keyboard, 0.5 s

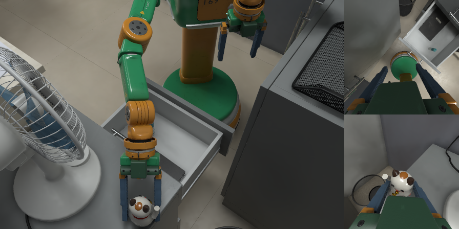R -75 681 186, -1 67 -74, -100 0 1, 59. L 171 600 595, 0 100 0, -99 0 -14, 80. Camera 1000, -1 83 55, 100 1 0

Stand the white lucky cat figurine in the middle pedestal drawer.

R> r15 w4 x3
